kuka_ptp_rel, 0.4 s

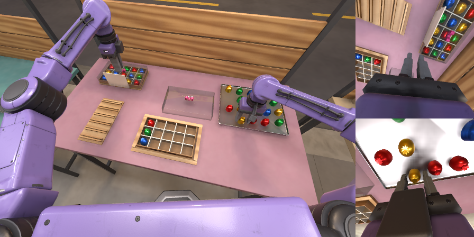R joints 83 69 84 107 -68 -94 82, 472 -321 882, 0 0 -100, -25 -97 0, 42. L joints 91 21 102 41 -56 -123 -32, 672 242 1032, 0 0 -100, 100 -8 0, 17. Torso joints 764. Base. Head -2 58. Camera 119 -3 1466, 53 -2 -85, -3 -100 0

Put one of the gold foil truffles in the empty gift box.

R: PTP_REL {A1 -0.05, A2 0.06, A3 -0.08, A4 0.08, A5 -0.07, A6 0.08, A7 -0.05}
R: GRIP(25.3)
L: PTP_REL {A1 0.00, A2 -0.04, A3 0.00, A4 -0.07, A5 -0.01, A6 0.00, A7 -0.02}
